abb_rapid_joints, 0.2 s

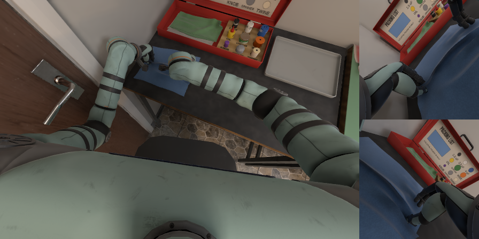R joints 57 9 -63 83 42 -114 126, 509 31 16, 11 -3 -99, 95 -28 11, 31, tips 12 8 105, 18 52 105, 3 49 105. L joints 22 16 -3 100 44 -81 20, 540 214 14, 12 -3 -99, -95 28 -13, 2, tips 12 -30 105, 18 -45 106, 3 -44 106. Torso joints 252. Base. Head 8 66. Camera 107 9 548, 29 6 -95, 14 -99 -2
T_ROB_R: MoveAbsJ [56.7,9.4,-62.6,82.6,42.5,-114.4,126.0], vmax, fine, tool0;
T_ROB_R: g_MoveTo 30.8;
T_ROB_R: Set_thumb [12.2,7.5,104.6];
T_ROB_R: Set_index [17.6,52.3,105.2];
T_ROB_R: Set_middle [3.4,49.4,105.2];
T_ROB_L: MoveAbsJ [21.7,15.9,-3.4,100.0,43.7,-81.0,19.6], vmax, fine, tool0;
T_ROB_L: g_MoveTo 2.2;
T_ROB_L: Set_thumb [12.4,-29.7,104.6];
T_ROB_L: Set_index [17.9,-45.3,105.9];
T_ROB_L: Set_middle [3.0,-43.9,106.3];
Set_torso [251.6];
Set_base [0.0,0.0,0.0];
Set_head [8.0,66.0];

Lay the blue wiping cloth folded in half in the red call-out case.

T_ROB_R: MoveAbsJ [57.1,9.6,-62.9,81.8,41.9,-113.4,125.6], vmax, fine, tool0;
T_ROB_R: g_MoveTo 13.8;
T_ROB_R: Set_thumb [13.0,11.5,104.6];
T_ROB_R: Set_index [17.6,48.3,105.2];
T_ROB_R: Set_middle [3.4,44.4,105.2];
T_ROB_L: MoveAbsJ [21.4,16.1,-3.3,99.8,43.8,-80.6,19.3], vmax, fine, tool0;
T_ROB_L: g_MoveTo 0.0;
T_ROB_L: Set_thumb [12.4,-34.7,104.6];
T_ROB_L: Set_index [17.6,-40.3,104.6];
T_ROB_L: Set_middle [3.0,-41.9,105.3];
Set_base [0.0,0.1,0.0];
